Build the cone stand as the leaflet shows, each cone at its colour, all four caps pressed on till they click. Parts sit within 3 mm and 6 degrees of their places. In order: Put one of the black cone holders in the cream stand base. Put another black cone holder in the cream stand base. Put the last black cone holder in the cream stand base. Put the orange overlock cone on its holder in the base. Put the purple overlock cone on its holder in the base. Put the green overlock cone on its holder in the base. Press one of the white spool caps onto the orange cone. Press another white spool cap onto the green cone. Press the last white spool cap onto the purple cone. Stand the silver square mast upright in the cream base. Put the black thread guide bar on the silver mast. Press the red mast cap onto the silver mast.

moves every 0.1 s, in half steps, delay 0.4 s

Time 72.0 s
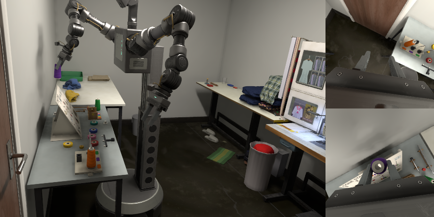C518 R326586683453588498496500600040e342486727 L491603507458587474447500585053e522490564

B500500525
R502498499 L504500502 B500500534
L506500501 B500500541
B500500549
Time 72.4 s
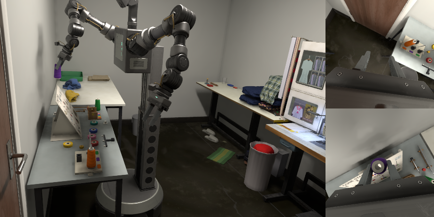C518 R326586682453588498495500600040e342486727 L493602507458587473446500584053e523490564

R502500499 B500500556
B500500563
L501498502 B500500568
B500500572
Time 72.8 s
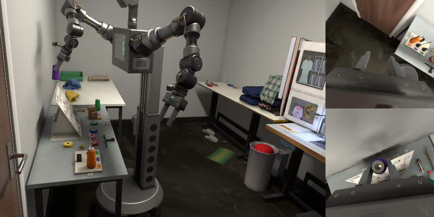C518 R329585667453588493484500599040e339486715 L515602512461587469438500578053e536490571

R503498500 B500500576
L503500503 B500500578
L501500502 B500500580
B500500581
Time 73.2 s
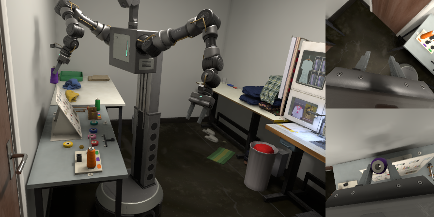C518 R338586641456588484465500594040e338486692 L550602526468587462423500564053e558490587

B500500579
R498500501 B500500579
B500500575
B500500571
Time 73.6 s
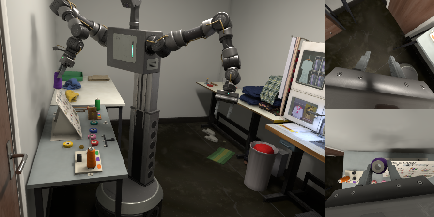C518 R355586613461588473444500583040e344486662 L589602552478587455410500544053e582490613

B500500567
B500500562
B500500555
B500500547
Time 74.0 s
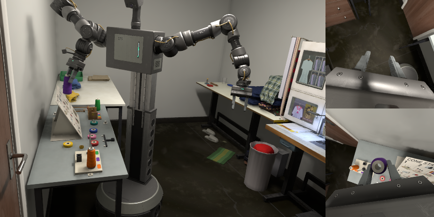C518 R378586590468588465426500567040e356486635 L620602586489587451402500522053e599490644

R497500503 L499500498 B500500539
R496500501 L497498497 B500500532
L497498497 B500500523
B500500513
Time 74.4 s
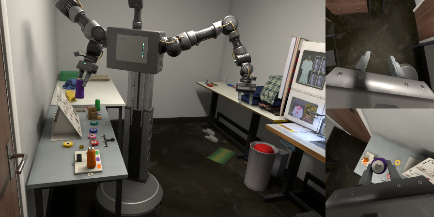C518 R399586577475588460415500552040e370486616 L638602617498587450400500504053e607490672

R496500501 L497500497 B500500505
hold
hold
hold
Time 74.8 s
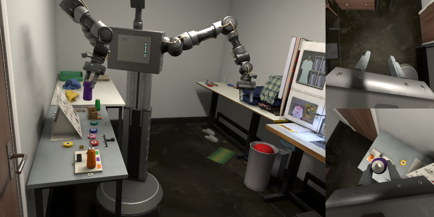C518 R410586572479588458411500545040e378486607 L644602632503587450400500495053e609490686

hold
hold
B500500497
B500500490
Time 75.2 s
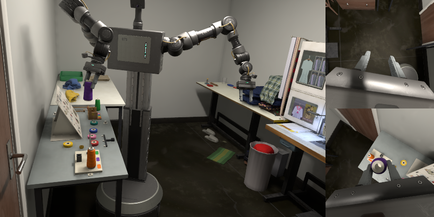C518 R410586572479588458410500544040e379486607 L644602633503587450400500494053e609490687

B500500485
B500500490
hold
hold
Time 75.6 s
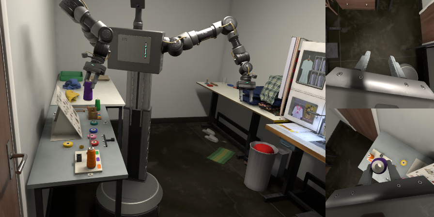C518 R410586573479588458411500545040e378486607 L644603632503587450400500495053e609490687

hold
hold
hold
hold
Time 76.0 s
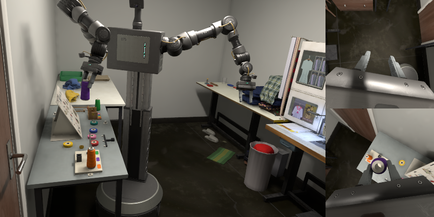C518 R406586574478588458412500547040e376486609 L642602627502587450400500497053e608490683

R504522492502496499500
R511548485502490499500
R519574476502486499500
R523588468502482499500
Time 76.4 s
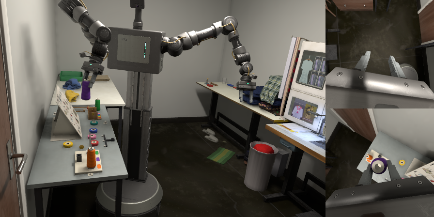C518 R407586574478588458412500547040e376486609 L642603627501587450400500497053e609490683

R526598463503480497500e506580469
R525598461503480497500
R524594460503480497500e497592477
R524588460503482497500e490596482
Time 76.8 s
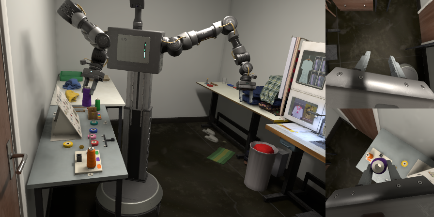C518 R409597570481589458409500540040e376493605 L642602628502587450400500497053e609490683

R519576466502486499500e495582488
R512562474502488499500e504558492
R509546485e500540497
R503532495e496536498
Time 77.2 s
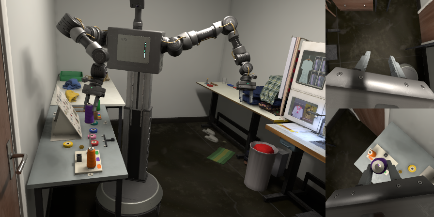C518 R414617562488590459404500527040e377511599 L642602627501587450400500497053e608490683

R500518500e496526498
Re497508500
hold
hold
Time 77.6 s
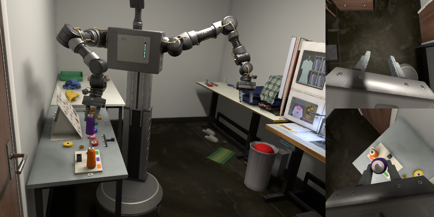C518 R417629557492591459402500521040e377524597 L642603627502587450400500497053e608490683

hold
hold
hold
R500520503
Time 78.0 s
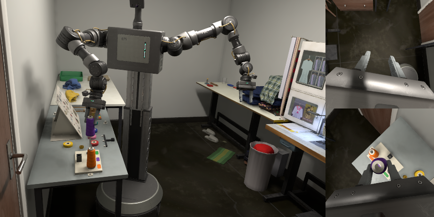C518 R417630557492591459402500521040e377527597 L642602627502587450400500497053e609490683

R501542504
R503560503e500566503
R500566500e497574505
R498572501
R498570501
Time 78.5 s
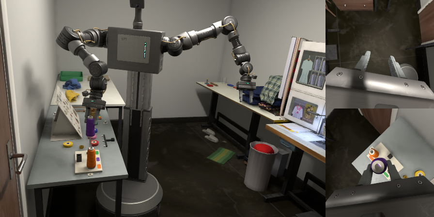C518 R417631557492591459402500521040e377528597 L642602627501587450400500497053e609490683

R500570500
R500570500e503570513
R501564502e501566514
R500558503
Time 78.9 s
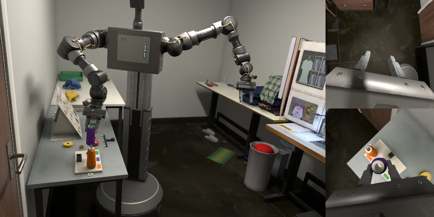C518 R417643557491591459402500521040e377542598 L642603627501587450400500497053e608490683

R499544498
R498532501
R501516502
hold
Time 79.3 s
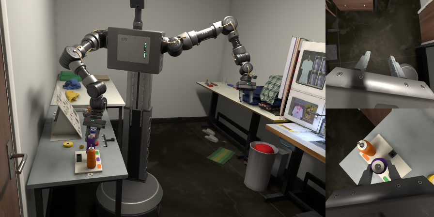C518 R417660558491591459402500521040e378555600 L642603627501587450400500497053e608490683

hold
hold
R498500501500500500513
hold
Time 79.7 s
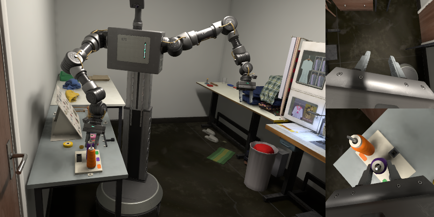C518 R417667557492591459402500521040e379560602 L642602627502587450400500497053e608490683

hold
R500500500
hold
hold
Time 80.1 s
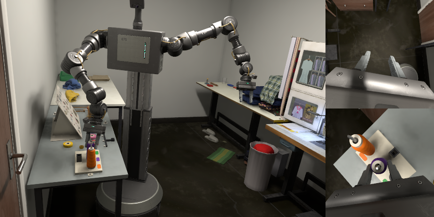C518 R417667558491591459402500521050e379560602 L642602627501587450400500497053e608490683

R502480509 L481500505
R504458520 L462498513
R504432530 L444498520
R502420537497500500500 L435496522
R497406534491502502500e484438490 L436498519
R493402529488502505503e490432488 L446498516
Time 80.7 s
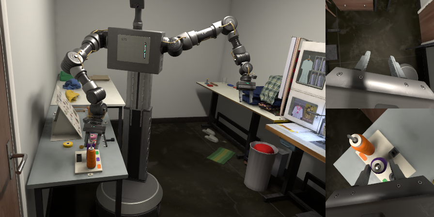C518 R417666558491591459402500521053e379560601 L641603628501587450400500497053e608490683

R491400523487502503500e492432491 L462500511
R488400520487500503505 L475500508
R485400520490500503500 L487500506
R485400523490500503500e512412495
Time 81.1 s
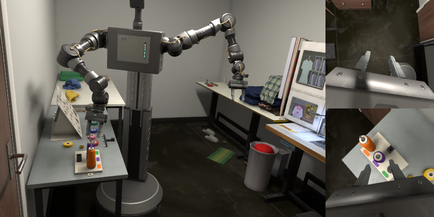C518 R418650565491589456402501521053e374549600 L629602632502587450400501497053e605485686

R485404526493498504500e524388498
R485408528494496502503e522386505 L500500500
R484426531e516402510
R486448530498498501500e519426510
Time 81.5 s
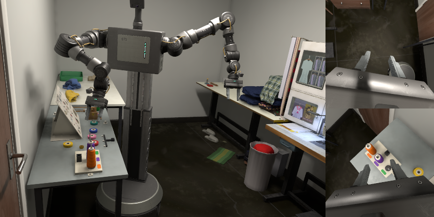C518 R416631569490585449402501521058e372535598 L623602634502587450400500497053e604484688

R490474519e514454507
R494492505
hold
hold
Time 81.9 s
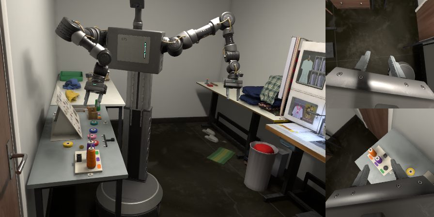C518 R413610575490582444402501519061e376514599 L623602634501587450400500497053e604484688

R500500500
B500500499
B500500494
B500500488
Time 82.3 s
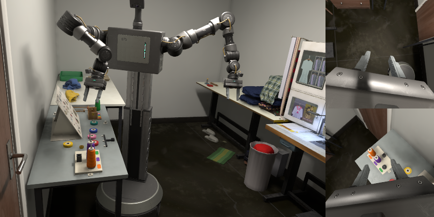C518 R411607578490582444402500518061e378508600 L623602634502587450400500497053e604484688

B500500481
B500500476
R497500500 L497500497 B500500470
B500500464
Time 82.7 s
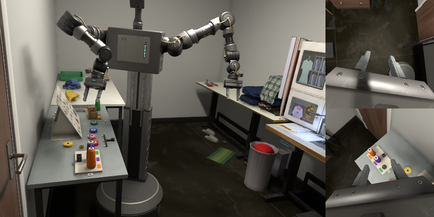C518 R411607578489582444402500519061e377508600 L623602633501587450400500498053e604484687

R498500501 B500500458
B500500453
L497498500 B500500449
B500500444
